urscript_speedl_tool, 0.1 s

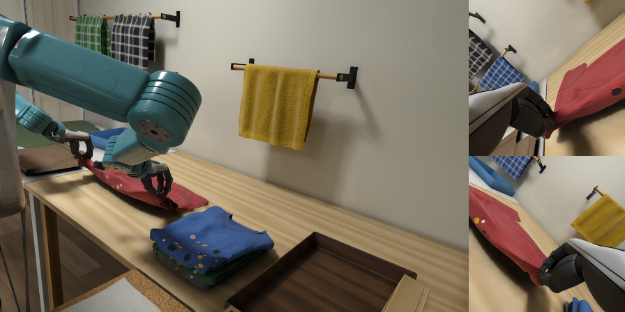R -183 381 849, 13 96 26, 43 -29 86, 0, tips 16 43 122, 21 56 125, 4 56 124. L -503 382 1106, 13 96 26, -44 29 -85, 0, tips 15 -41 123, 21 -55 124, 5 -55 124. Base. Camera 462, 2 28 96, 100 -8 0

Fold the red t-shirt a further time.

speedl(in_tool([0.015, -0.087, 0.036, 0.07, 0.03, 0.00]), a=5) # right
rq_move(255) # right
set_thumb([0.000, 0.000, 0.000]) # right
set_index([0.000, 0.000, 0.000]) # right
set_middle([0.000, 0.000, 0.000]) # right
speedl(in_tool([-0.011, 0.082, 0.039, -0.06, 0.02, 0.00]), a=5) # left
rq_move(255) # left
set_thumb([0.000, 0.000, 0.000]) # left
set_index([0.000, 0.000, 0.000]) # left
set_middle([0.000, 0.000, 0.000]) # left
set_base([0.000, 0.000, 0.00])
